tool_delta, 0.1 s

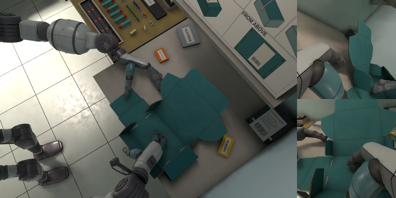R -85 897 139, -36 80 48, 86 9 49, 113, tips 21 -8 153, 30 125 155, 7 124 154. L -78 888 355, 16 30 -94, -98 -8 -19, 119, tips 21 14 152, 30 -130 153, 6 -130 154. Base. Camera 934, -6 94 33, 100 6 0

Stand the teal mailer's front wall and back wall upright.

R499503502503500502488t500510502i500494501m499497500 L500499501t500500500i500500500 B500500500
